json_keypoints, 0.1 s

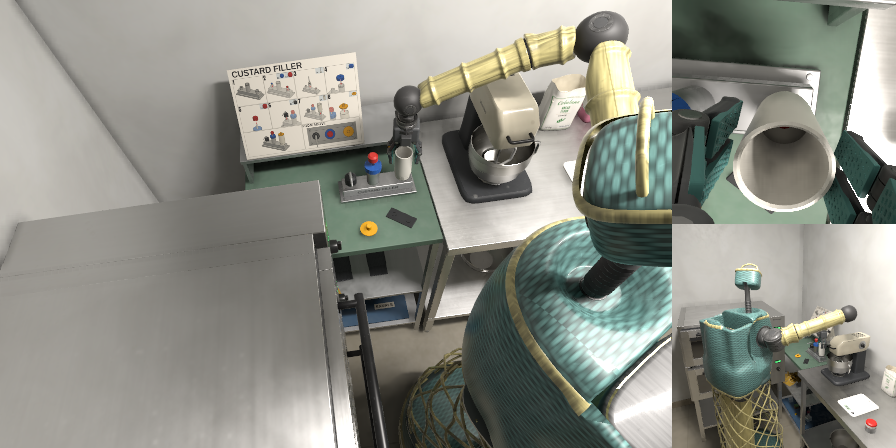R 739 -200 154, 0 0 -100, -64 -77 0, 72. Base. Camera 18 475 1213, 49 -26 -83, -57 -82 -8
{"arm": {"points": [738.5, -200.3, 274.4, 768.1, -164.9, 154.5, 709.1, -235.2, 154.3]}, "base": [0.0, 0.0, 0.000]}

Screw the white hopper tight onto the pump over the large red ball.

{"arm": {"points": [739.3, -200.2, 274.8, 750.7, -155.6, 154.9, 727.8, -244.5, 154.8]}}
